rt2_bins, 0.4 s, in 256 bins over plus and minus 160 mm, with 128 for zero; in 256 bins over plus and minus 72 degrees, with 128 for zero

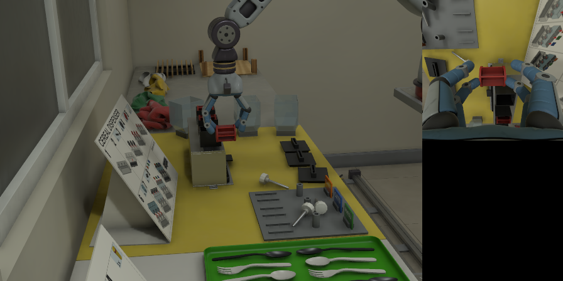R 852 52 200, 1 0 -100, 100 1 1, 64, tips 18 -40 147, 18 40 147, -18 32 147, -18 -32 146. Base. Camera 973 1463 649, -5 -94 -33, -100 7 -4

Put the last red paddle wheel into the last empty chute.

0 153 63 148 128 128 128 126 128 128 128 128 128 128 128 128 128 128 128 128 128 128 128
